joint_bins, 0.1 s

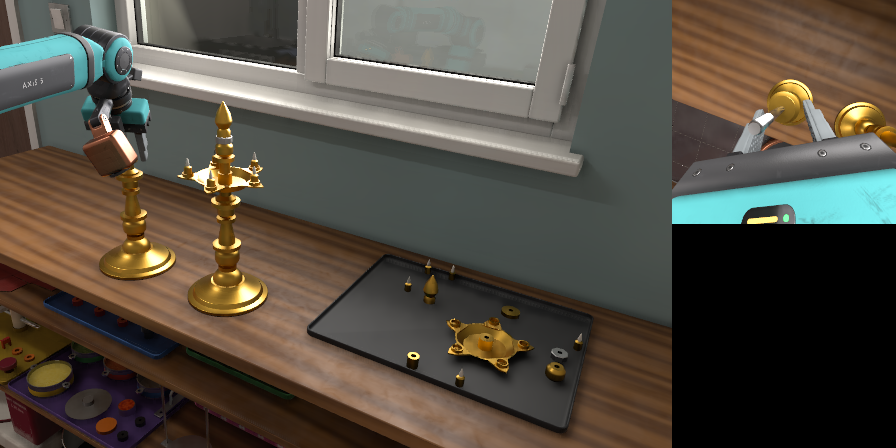R joints 8 -19 108 8 69 161, 537 -38 253, 39 8 -92, 17 -98 -1, 52. Base. Camera -474 -572 622, 90 9 -42, 13 -99 6

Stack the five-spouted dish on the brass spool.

135 124 128 131 133 121 121 128 128 128
